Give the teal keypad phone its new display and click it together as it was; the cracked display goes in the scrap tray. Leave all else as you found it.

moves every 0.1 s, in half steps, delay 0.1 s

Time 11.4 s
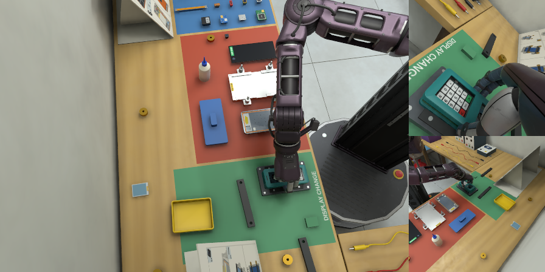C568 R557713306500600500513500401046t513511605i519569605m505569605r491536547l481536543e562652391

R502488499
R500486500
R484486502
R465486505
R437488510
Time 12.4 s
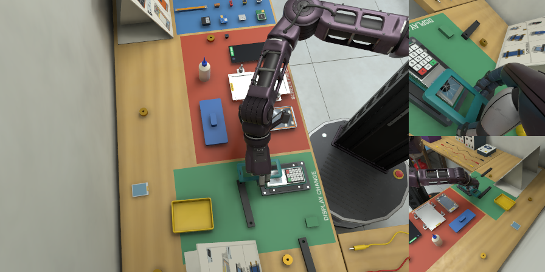C568 R536709309501600500513500401046t513511605i519569605m505569605r491536547l481536543e561652389

R412524516
R427540512
R458548508501500504500
R484542502
R498526501
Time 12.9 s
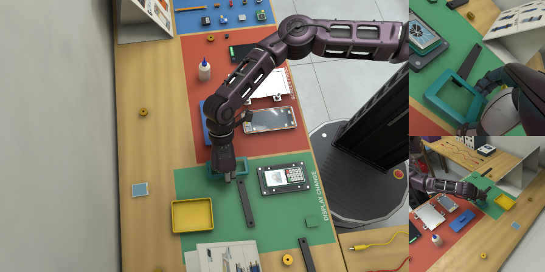C568 R516716313501600500513500401046t513511605i519569605m505569605r491536547l481536543e558658378

hold
hold
hold
Rt503535490i499481497m500483496
Rt501512498i500494499m500494499
Rt500499500i500501500m500501500
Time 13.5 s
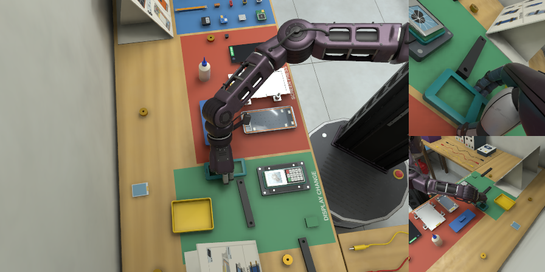C568 R515719313500600500513500401046t513511605i519569605m505569605r491536547l481536543e558660378

Rt500497500i500503500m500503500
Rt500496500i499505500m500505500
Rt500491499i500510500m500510500r500500503l501498502
Rt500494500i500506500m500508500r500499503l501497503
Rt500498500i501499500r500498506l500499503
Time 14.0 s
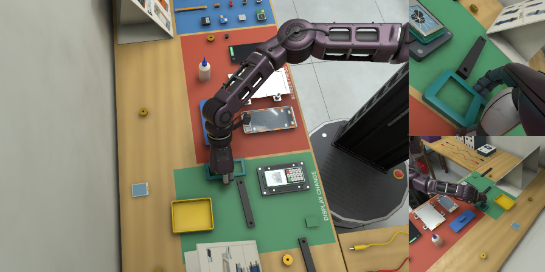C568 R515719313500600500513500401055t513506605i519573605m505573605r491536547l481536543e558660378

Rt500502500m500501500r500500503l500499502
Rt500503500m500496500r500500503
Rm500495500l500500501
Rr500500502l500500501
R502496499l501500501
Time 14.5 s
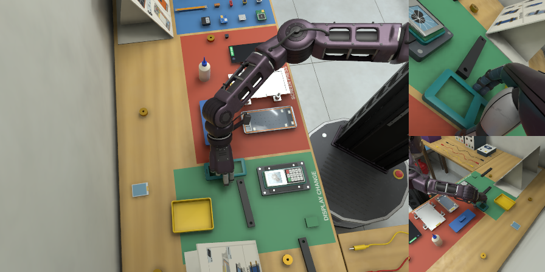C568 R515719313500600500513500401060t513503604i520575605m505576605r491534553l482533547e558660378

R504486499l501500501
R504476499r500500501l501500501
R503468501l500500501
R503466501l500500502
R502476499r500499501
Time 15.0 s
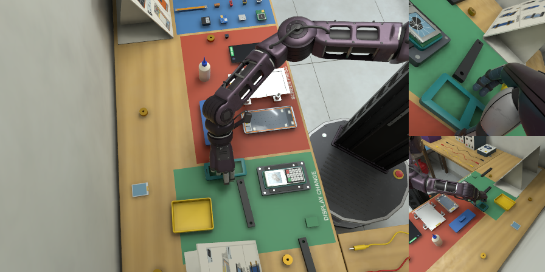C568 R516715313500600500513500401059t513504604i520575605m505575605r491534555l482533548e558658379

hold
hold
hold
Ri500501500m500499500
Rt500497500i498504500m499490498
Rt500492500i496509500m499472484
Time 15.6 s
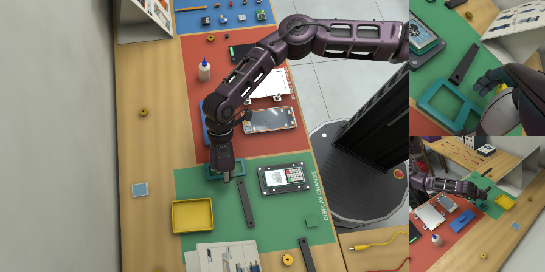C568 R516712313499600500513500401058t513504604i520575605m505574605r491534556l482533550e558657379

Rt500488499i494512499m499466469
Rt500489499i495509498m500475466
Ri498505499m500491476
Ri498501499m500498488
Ri499502499m501499494
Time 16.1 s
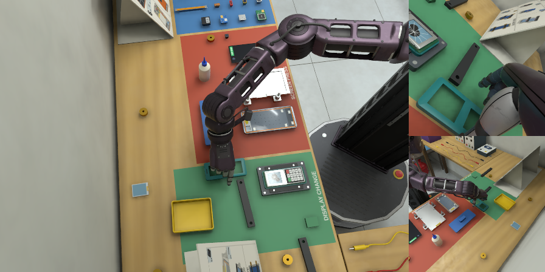C568 R516712313500600500513500401061t512490603i514588604m504537566r491534556l482533550e558657379

Rm501499497
R510496498t500508501i499490499
R525490497499500498500t500512496i500482490
R547488494500500496500t500512493i500484487
R571490489501500491500t500512487i500495492
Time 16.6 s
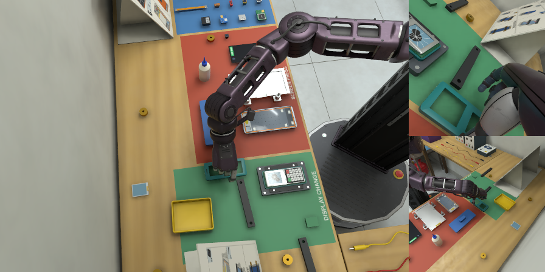C568 R517712312500600500513500401047t513497604i512577602m505536562r491534556l482533550e559657380

R587494487501500487500t500505493i500498496
R596496486500500485500t500505494
R597498485502500482500t500505501i501493498r500500499l500500499
R599498485502500482500t500500499i500500499l501500500
R599500485502500482500t500500498i500501500
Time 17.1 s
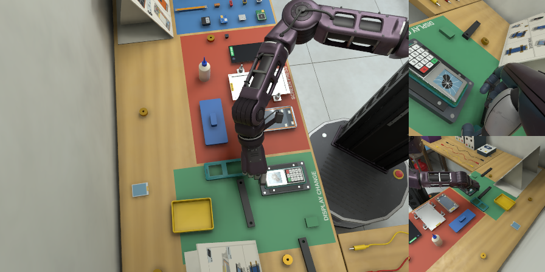C568 R537711310510600501513500401030t513509593i513568591m505536562r491533556l482533550e561653388

R594500487502500484500l500500501
R579502488501500487500
R561502491
R538502494
hold
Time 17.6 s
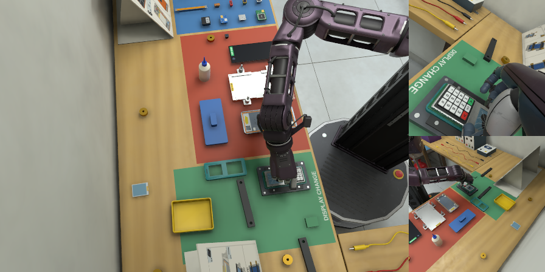C568 R559711307521598502513500401030t513510591i513569591m505536562r491533555l482533550e561652390

R506500498
R502500499
hold
R502502499t500498501i500502501
R502512499
R502524499501498502500
R500530500
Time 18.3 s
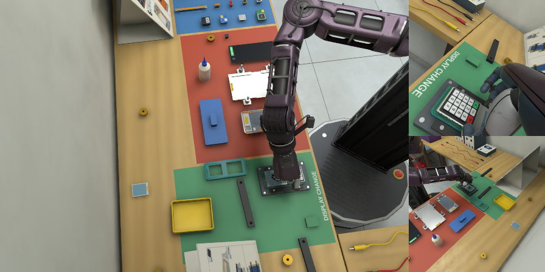C568 R560712307521598502513499401032t513508591i513570592m505536562r491533555l482533550e562653390

R500530500
R502518499
hold
hold
Rt500505499i500495499
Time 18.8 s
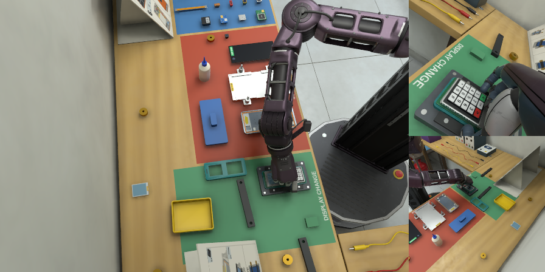C568 R560717307520598503514500401033t513508592i513570592m505536562r491533555l482533550e561654389

hold
hold
Rt501506500i500502500
Rt501505500
Rt500502500i500499500
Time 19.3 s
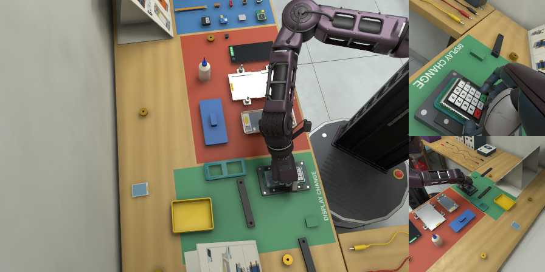C568 R560717307520598503514500401026t513514591i513569592m505536562r491533555l482533550e561655389

Rt500504498i501492498m500500499l501500499
Rt501510497i502486496m500500497r500500498l501500498
Rt501514496i503483495
Ri502486496m500500497r500500497l501500498
Rt501515496i502485496m500500497l501500498
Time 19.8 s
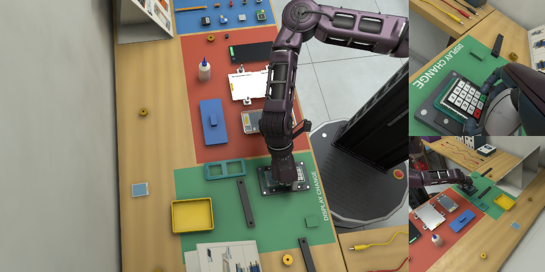C568 R560717307520598503514500401024t514515591i514566591m505536559r491533553l482533549e561654389

Rr500500498
Rm500500497r500500498l500500498
hold
Rm500500498r500500498l500500498
R502500499
R502498499m500501498r500501498l500501498
R502496499
hold
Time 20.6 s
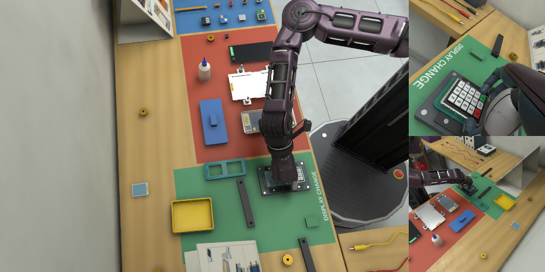C568 R560717307520598503514500401024t513515591i513566591m505537554r492534549l482534544e561654389

R502494499
R502492499r500501499l500501499
R502490499
R502490499
R502492499
R501492497r500501499
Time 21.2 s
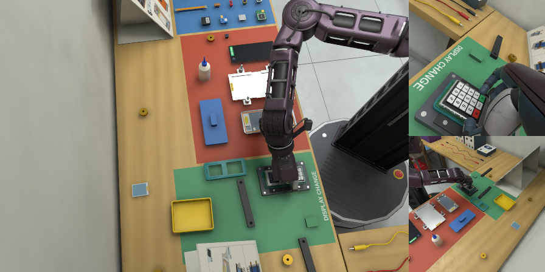C568 R560716307520598503514500401024t514515591i513566592m505537553r492535547l482535543e561654390

R502490499
R501488491
R499484475
R494484451e486512460
R490488426
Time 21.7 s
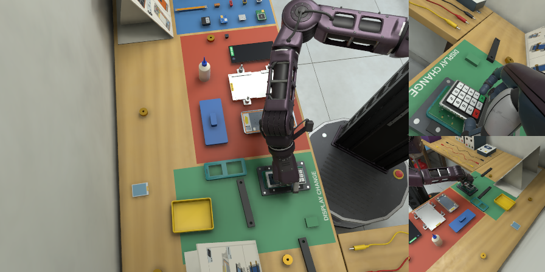C568 R560713304520598503514500401024t514515591i513566592m505537553r492536547l482535543e561654388

R487494413
R487502406
R486514409
R489532418
R492544441
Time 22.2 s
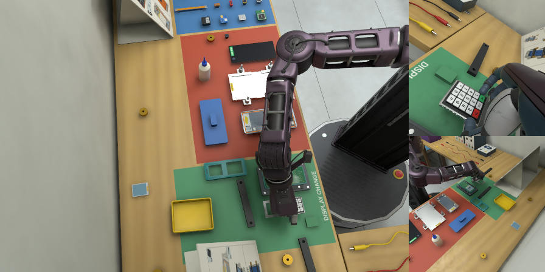C568 R556714283521598503514500401024t514515591i513566592m505537553r492536547l482535543e557661370

R497546471
R501534491t500508498i501492498
R502518499t500499500i500499500
Rt500498500i500502500
Rt499496500i499505501
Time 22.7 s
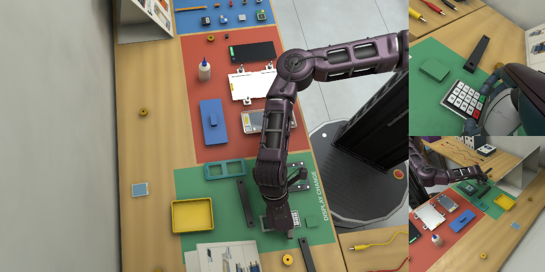C568 R555722277521598503514500401025t514514591i513566592m505537553r492536547l482535543e558667361

Rt498493501i499507503m500499502r500500501l500500501
Rt500494501m500500505r500498505l501498502
Ri500500499m500499506r500499504l500498504
Rt500499500m500500505r500499503l500499503
Rm500500504r500500502
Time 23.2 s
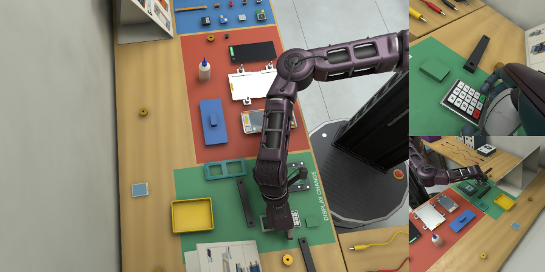C568 R555722277520598503514500401034t513508592i512572594m505537558r492534550l482533545e558667361

Rm500500503l500501503
Rr500500502
Rt500501500l500500501
Rr500500502l500500501
Rr500500502l501499501
R503492501
R503484501t500504498i501495499
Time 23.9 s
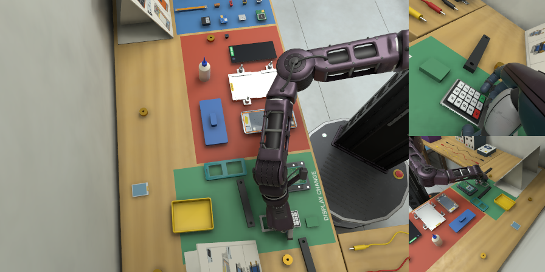C568 R555722277520598503514500401033t513508592i512571592m505536562r492534554l482533549e558667361

R501466508
R498454522499500503500t500504499
R494454556500500506500t500503500
R490464588499500509500t501507499i501494499m500500499r500500499l500500499
R487480608499500509500t500501500i500498500m500501500r500500501l500500501
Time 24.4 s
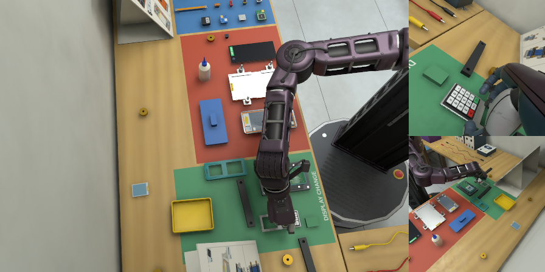C568 R555714281519598502514500401026t513513591i513566591m505536562r492534555l482533550e557663367

R486494607499500509500t501506499i501492498m500500498r500500499l500500499
R488506584500500506500t500498501i499502501m500500501r500500501l500500501
R492510557t500498500
R497508529i499504501
R500504511500500500500
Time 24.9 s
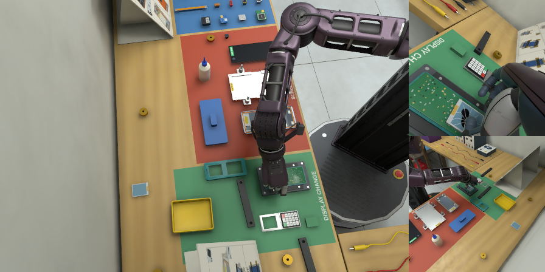C568 R551713303512599502513500401020t513517590i514561591m505537562r492534555l482533550e560655387

hold
hold
hold
R502506499
R502514499
R502520499
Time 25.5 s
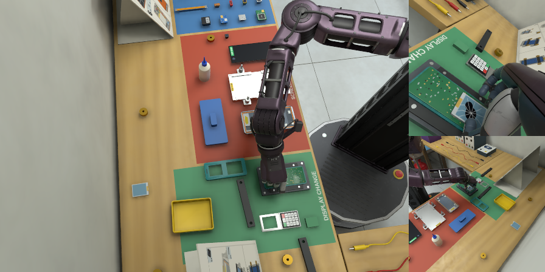C568 R551714305512599502513500401023t513515590i513564591m505537563r492534556l482533550e561654388

R502518499
hold
hold
hold
Rt501504500i501495500
hold
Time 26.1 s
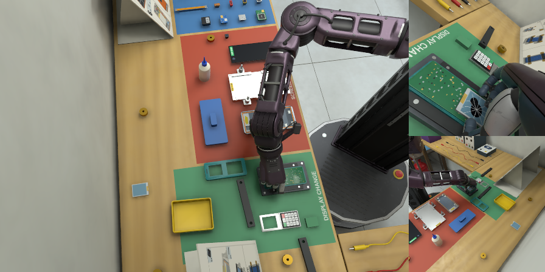C568 R551717305512599502513500401023t513515590i513564591m505537563r492534556l482533550e561655387

Ri501495500
Rt500499500i500499500
Rt500501500i500497499m500500499r500500499l500500499
Rt500503499i501496498m500500497r500500497l500500498
hold
Rt500505499i501494498m500500497r500500498l501500498
Rt500505499i501493498m500500497r500500498l501500498
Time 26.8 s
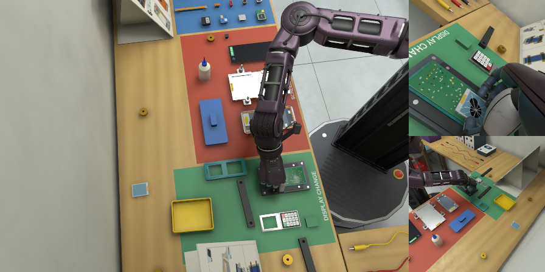C568 R551717305512599502513500401019t514517590i514561591m505537560r492534553l482533549e561655387

Rt500506499i501492498r500500498
Rt500507498m500500497r500500498l500500498
hold
R502498499i501492497m500500498r499500498l500500498
R502494499m500500498r499500498
